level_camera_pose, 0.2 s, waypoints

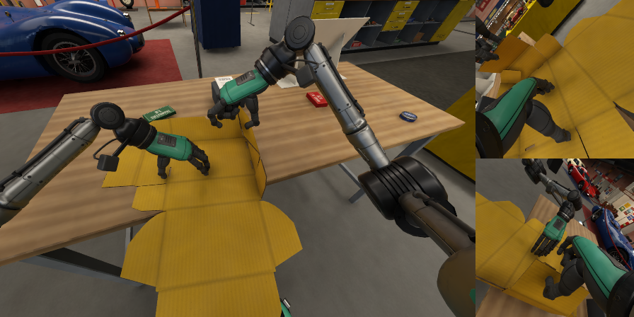R -1 273 338, -9 100 -1, -99 -9 -14, 35, tips 18 12 110, 15 81 111, 6 43 74, -10 40 66, -21 39 59. L -135 396 284, 3 100 2, -99 3 -15, 96, tips 15 10 122, 21 -105 124, 4 -106 126, -13 -107 122, -28 -104 102. Base. Head -9 35. Camera 1192, 3 76 65, 100 -4 0
R500568334491600499401491486035t500500500i500500500m500500500r500500500l500500500 L466599321503600502401503485096t500500500i500500500m500500500r500500500l500500500 B500500500 E500500

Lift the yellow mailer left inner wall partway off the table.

R502563337491600499401491486050t499488515i500511514m500501500 L466603321498600500401498485096t499498501m498496501
